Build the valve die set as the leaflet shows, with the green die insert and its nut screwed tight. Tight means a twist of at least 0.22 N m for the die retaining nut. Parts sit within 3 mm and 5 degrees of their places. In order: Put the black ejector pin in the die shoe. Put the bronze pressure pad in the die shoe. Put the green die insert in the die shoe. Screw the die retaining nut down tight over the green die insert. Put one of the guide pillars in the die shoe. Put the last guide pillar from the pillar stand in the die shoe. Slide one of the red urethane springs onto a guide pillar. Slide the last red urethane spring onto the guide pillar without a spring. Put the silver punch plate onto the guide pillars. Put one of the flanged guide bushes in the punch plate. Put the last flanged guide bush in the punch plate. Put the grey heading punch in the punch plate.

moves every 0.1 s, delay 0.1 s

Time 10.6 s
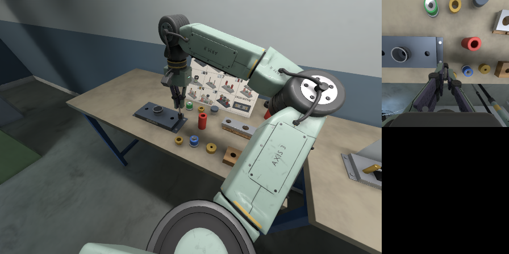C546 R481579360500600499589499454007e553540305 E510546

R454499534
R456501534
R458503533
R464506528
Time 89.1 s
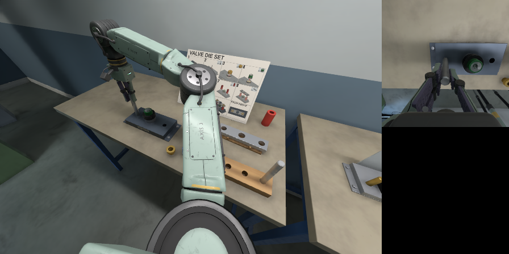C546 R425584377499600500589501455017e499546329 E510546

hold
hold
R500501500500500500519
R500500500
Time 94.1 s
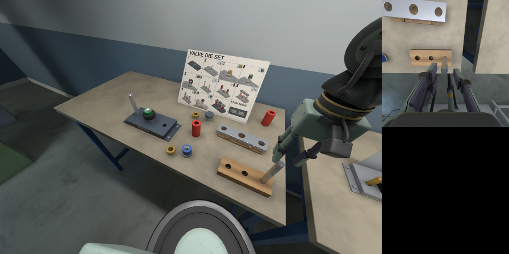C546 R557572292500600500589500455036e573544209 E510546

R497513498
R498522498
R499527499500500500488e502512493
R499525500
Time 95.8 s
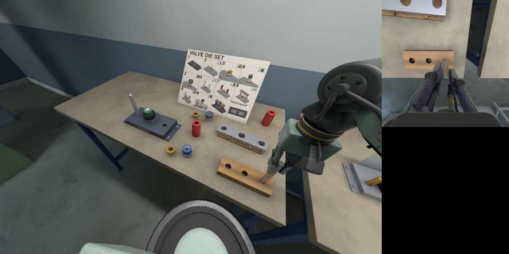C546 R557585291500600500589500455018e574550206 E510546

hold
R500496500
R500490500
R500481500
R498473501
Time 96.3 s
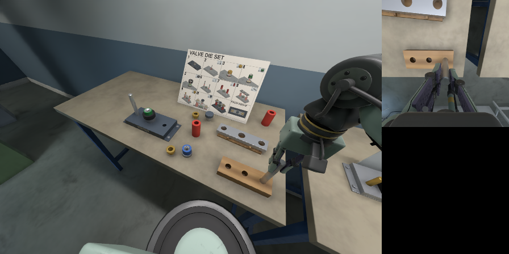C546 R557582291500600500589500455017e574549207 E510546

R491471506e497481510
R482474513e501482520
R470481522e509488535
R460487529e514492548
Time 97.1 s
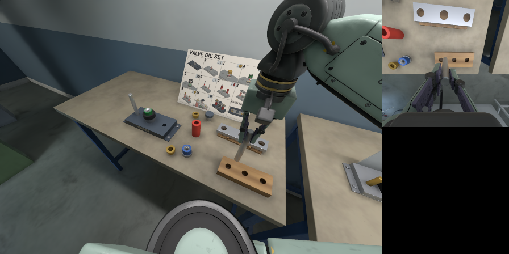C546 R533569307501600499589499455017e579540234 E510546

R455500532e495493558
R455500532e489491556
R455500532501500501500e483487550
R455500533e479484547
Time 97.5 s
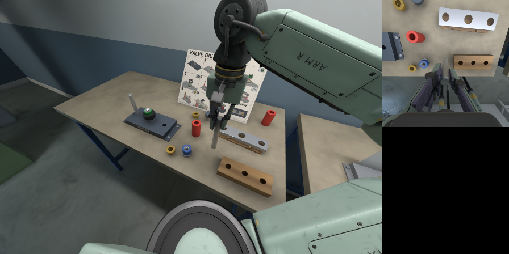C546 R514569321501600499589499455017e577537259 E510546

R456500533e478493552
R456500532e476499554
R454500533e473506557
R454500533e469503551
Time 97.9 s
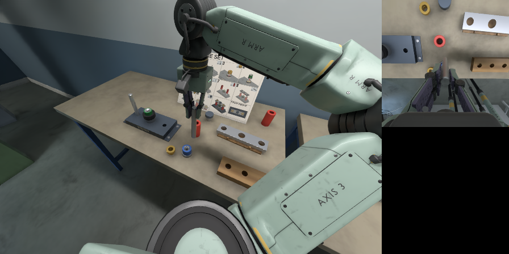C546 R495570334500600499589499455017e567534281 E510546

R455501532e466500544
R457501532e464506544
R457502532e463509542
R459505531e464505534
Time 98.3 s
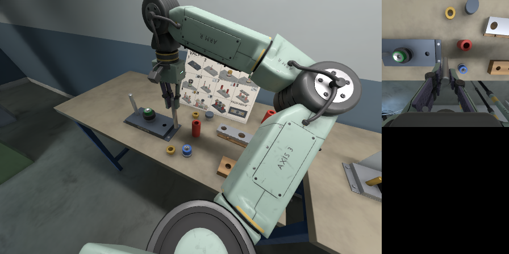C546 R477570348500600499589499455017e553535302 E510546

R465509526e469502524
R475511519
R487511511
R496509505
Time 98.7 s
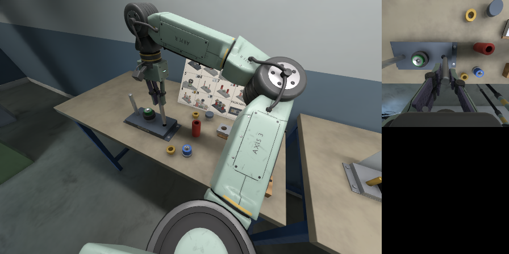C546 R463574357500600500589499455017e539537313 E510546

R500506501
R501503501
hold
hold
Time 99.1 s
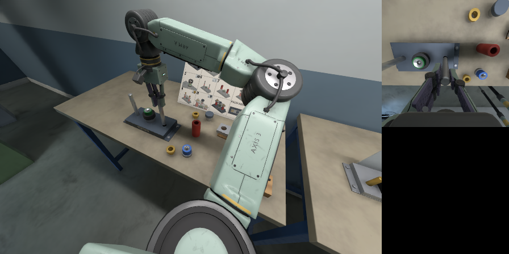C546 R463577358500600500589500455017e539538314 E510546

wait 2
R501501500
R501503501
R501505501
R500505500
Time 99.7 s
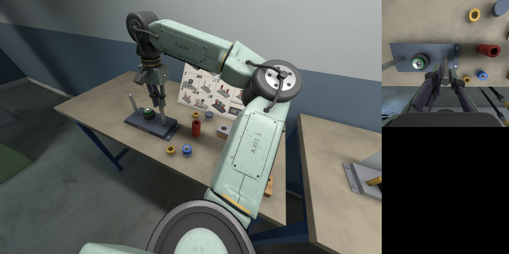C546 R463578358500600500589500455017e539538315 E510546

R500505499
R500505500
R500505500
R500504500
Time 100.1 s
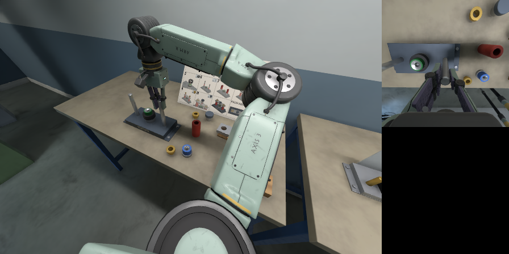C546 R463580358500600500589500455017e540540315 E510546

R500504500
R500505500
R500505500
R500505500
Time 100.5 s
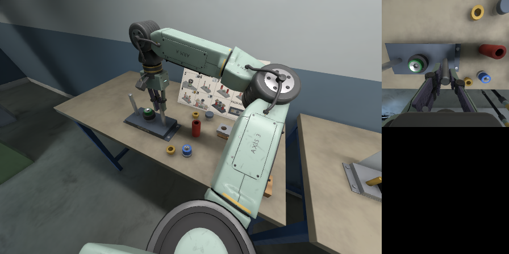C546 R463583358500600500589500455017e540541315 E510546

R500505500
R501504500
hold
hold
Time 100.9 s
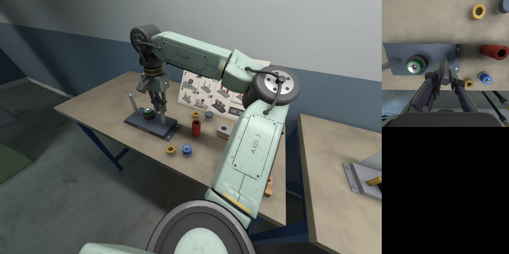C546 R463585358500600500589500455017e541542316 E510546

hold
R500501500500500500519
hold
R500500500
hold
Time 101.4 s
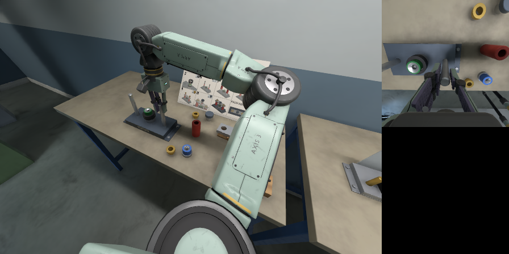C546 R463585358499600500589501455023e541542315 E510546

hold
hold
hold
hold
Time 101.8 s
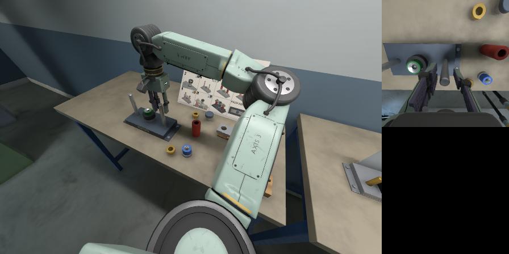C546 R463585358500600500589500455037e541542315 E510546

R500495500
R500489500
R500479500
R501472500500500500521
R510470498
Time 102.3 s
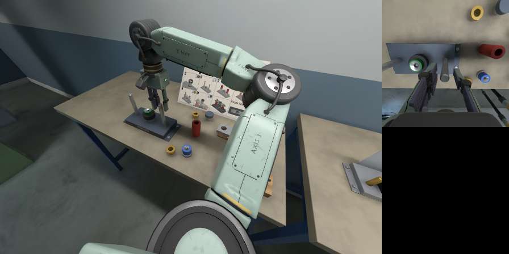C546 R463580358499600500589501455037e540540315 E510546

R522474497
R538482496500502500500
R549489495500503499500
R555496495500503499500
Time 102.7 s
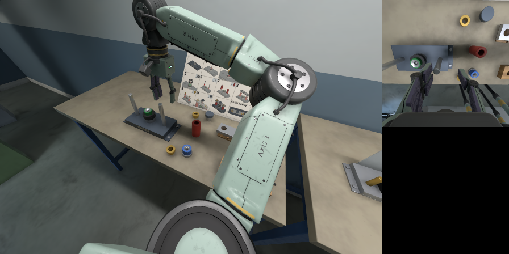C546 R472569357499600500589501454058e544537310 E510546

R556499494499503500500e535505472
R555501495499504500500
R556501496499504499500
R556502498500503499500
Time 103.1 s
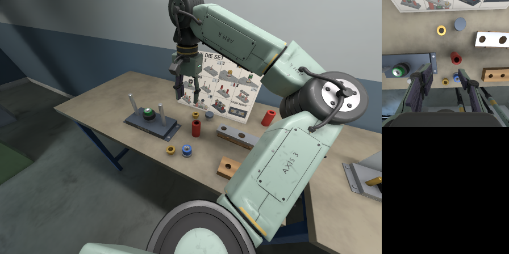C546 R495569355499600500586501450058e559539299 E510546

R556502500500503500500
R557502501500504500500
R556501502499504499500e515499473
R556501504500504499500e511491472
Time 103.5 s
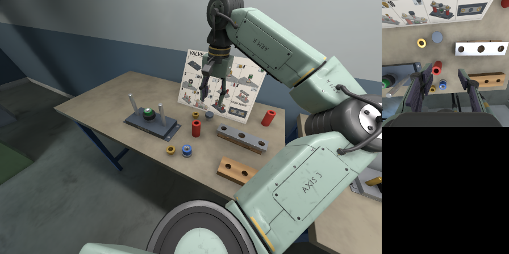C546 R518569355499600500584501446058e569544288 E510546

R555501505500503499500e509496478
R556501507500503499500e508503486
R555502509500503499500
R554501510500504499500
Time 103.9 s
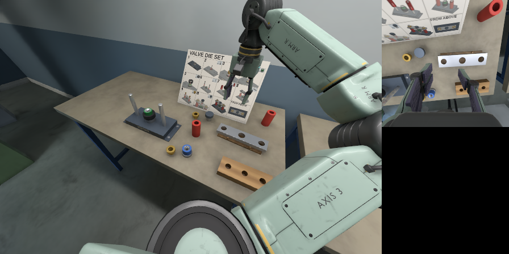C546 R542570357500600500581500442058e574543279 E510546

R555502511500504499500
R554502513500504499500
R554503515500503499500
R552507515501503499500
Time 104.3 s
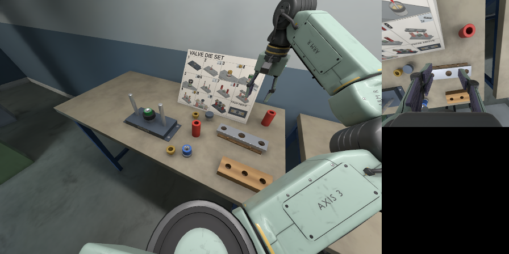C546 R565570361499600499578500437058e575545279 E510546

R551514515501503499500
R546524514501504499500
R536533512500503499500
R523535508500502499500
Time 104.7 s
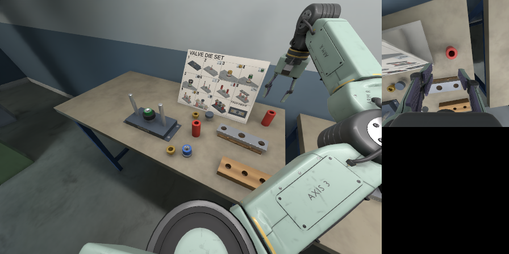C546 R586576367499600500575501434058e574548284 E510546

R512533505
R504524503
R501515501
R500507500
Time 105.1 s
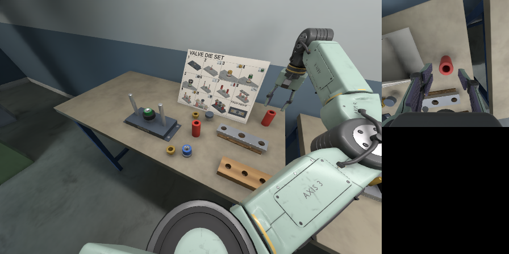C546 R593589369500600499574500432058e575555285 E510546

R500504500
R500502501
hold
hold
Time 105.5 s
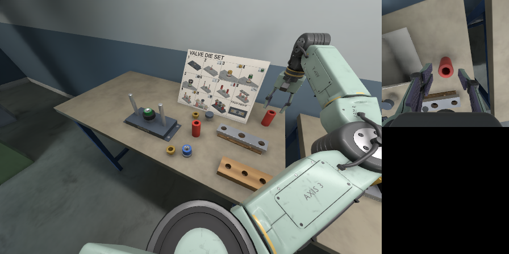C546 R593591369500600500574500432058e576556284 E510546

hold
R499503498
R498508497
R498516497
R499522498
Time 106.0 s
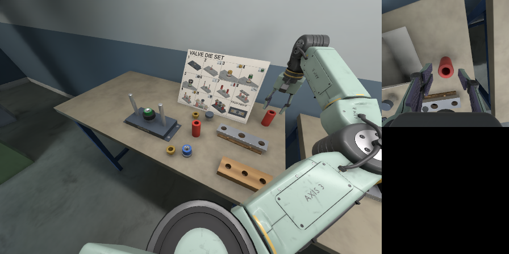C546 R593592369500600500574500432058e577556283 E510546

R500524499
R500522499500500500488
R500517500
R500511500
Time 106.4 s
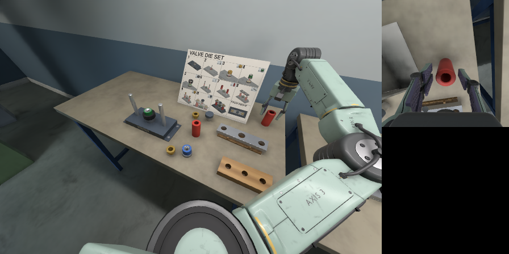C546 R592601368500600500574500432058e579561281 E510546

R500505500
hold
hold
R500500500500500500483
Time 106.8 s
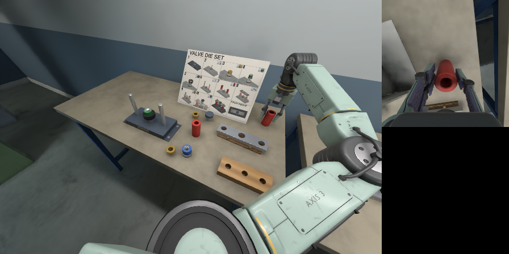C546 R592604368500600500574500432046e580563281 E510546

hold
hold
hold
hold
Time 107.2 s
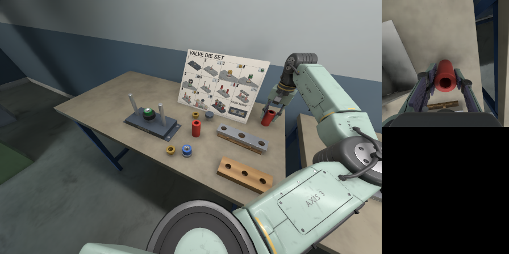C546 R592604368500600500574500432039e580563281 E510546

hold
hold
hold
R500493500
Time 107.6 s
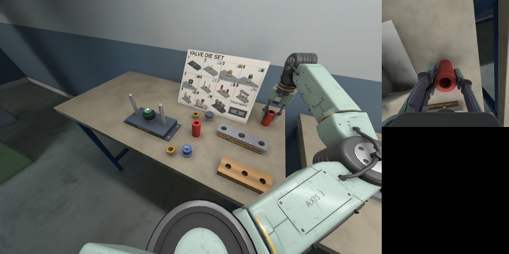C546 R592604368500600500574500432038e580563281 E510546

R500485500
R500471500
R499459500
R495450500500499500500
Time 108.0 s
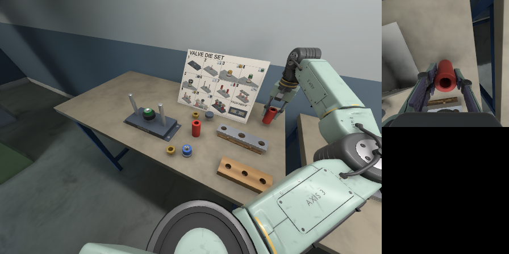C546 R592599368500600500574500432038e579559281 E510546

R490447499500498500500
R482447498500497500500
R473453498500497500500
R463460497500497500500
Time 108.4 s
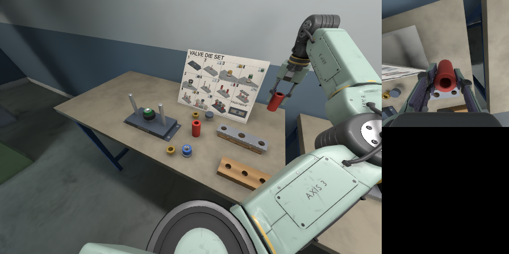C546 R588577368500600500575500434038e574549285 E510546

R455470496
R449481495500498500500
R446489495499497500500
R445495495499497501500
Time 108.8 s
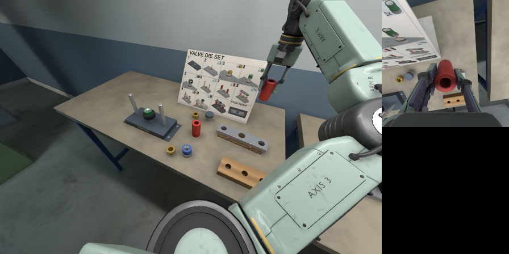C546 R570564366501600501578500437038e571541284 E510546

R444497496500498501500
R442498496500498501500
R443498497500497501500
R443499498500497501500
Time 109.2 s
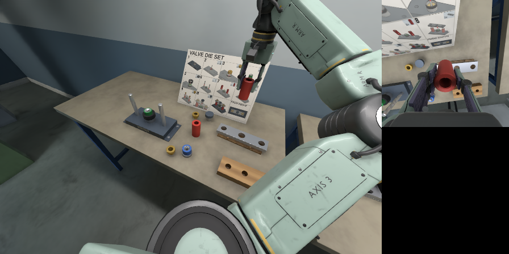C546 R547562364501600500580499440038e569539285 E510546

R444499499500498501500
R443499500499498501500
R442498501500497501500
R444498502500497501500
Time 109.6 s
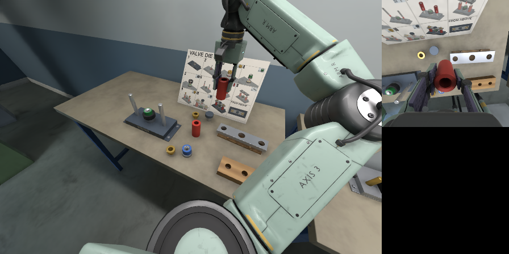C546 R523561363501600500582500443038e563537292 E510546

R443498503500497500500e475490521
R444499504500498500500e472490521
R444498505500498501500e471492522
R443498506500497501500e467494524
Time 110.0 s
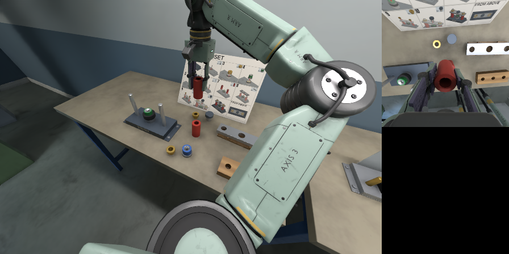C546 R500561364501600500584499446038e553533300 E510546

R444498507
R445499508501498500500
R443498509501497501500
R443498510501497501500
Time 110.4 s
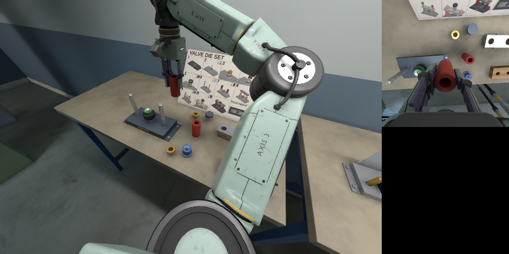C546 R476560367501600499586499449038e538531310 E510546

R445498511501497500500
R446499511
R444499511500497500500
R445501512
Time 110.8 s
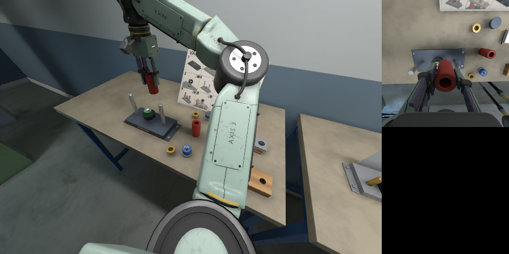C546 R453559371501600499588499452038e518531319 E510546

R448503511501498501500
R456505510
R466507508
R479509505
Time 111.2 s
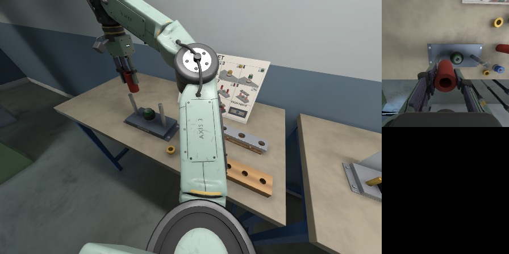C546 R431560375500600499589499455038e496533323 E510546

R490509503
R497506502
R500503501
hold
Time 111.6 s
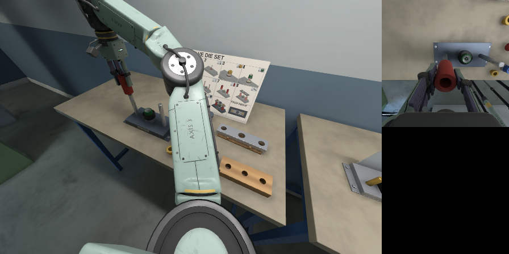C546 R425564377500600500589500454038e490535324 E510546

hold
R500500500
hold
R500501500
R501504500
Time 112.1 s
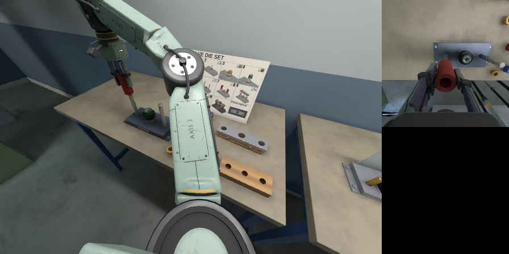C546 R425564377500600500589500455038e490536324 E510546

R501508500
R501513500
R500518500
R500529500
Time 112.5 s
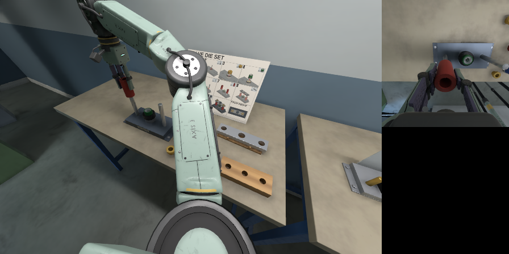C546 R425568377500600500589500454038e492537325 E510546

R500539500
R501545500e515515508
R500544500e513515507
R500538500e510514506
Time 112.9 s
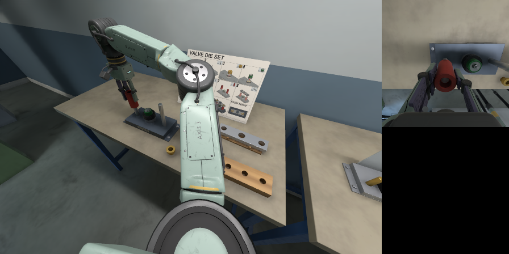C546 R425585377500600500589500454038e498542328 E510546

R500531500
R501520500
R500512500
R500505500
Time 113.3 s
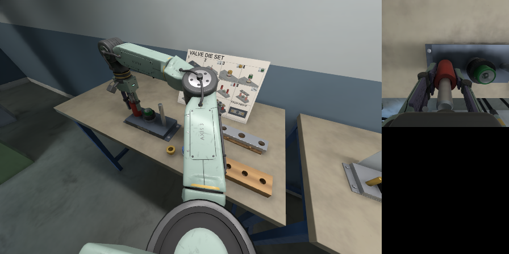C546 R425597377500600500589500454038e501548330 E510546

hold
hold
R500501500500499500520
hold
hold
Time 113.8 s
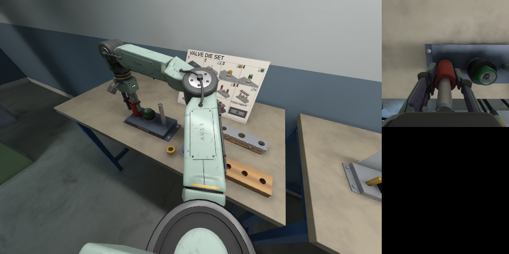C546 R425597377500600500589500455038e501548330 E510546

hold
hold
hold
hold
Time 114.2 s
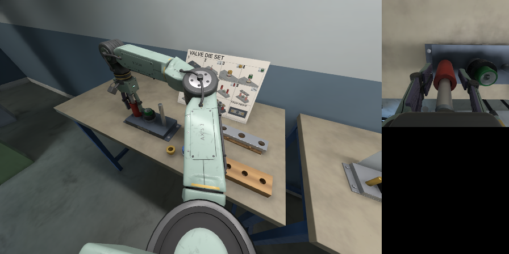C546 R425597377500600500589500455058e502548330 E510546

hold
R500495500
R500490500
R500481499
R500472499
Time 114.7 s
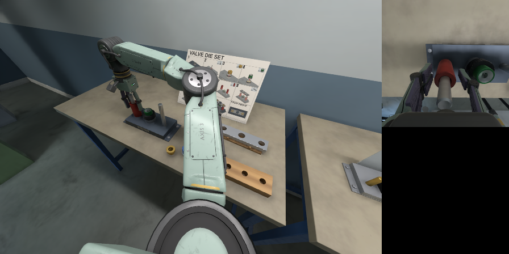C546 R425595377500600500589500455058e501547330 E510546

R500463500
R501458500
R508457500
R517460499
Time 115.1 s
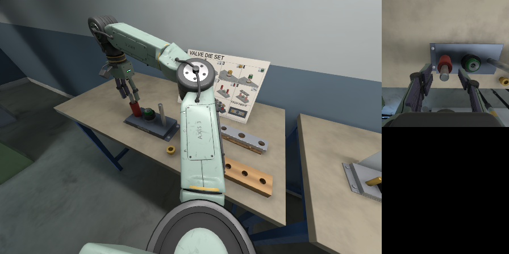C546 R426579377500600500589500455058e498542327 E510546

R534475498
R547491497
R555504496
R558511494
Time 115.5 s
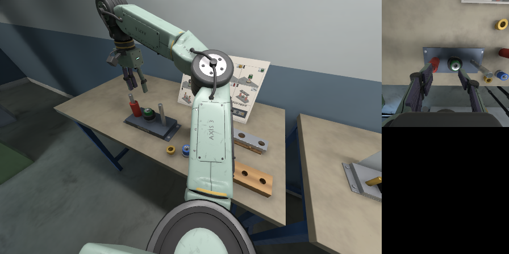C546 R441570376500600500589501455058e507536324 E510546

R556514490
R556514487e554502481
R555514482
R553514478
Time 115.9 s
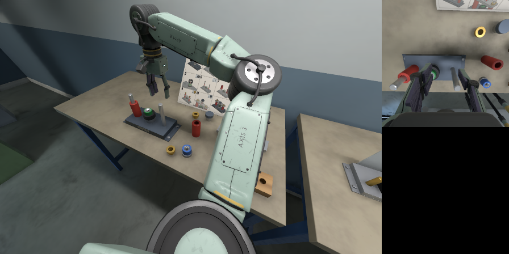C546 R464575372500600501589501455058e530537318 E510546

R552514475
R550513472
R548514468
R545515467
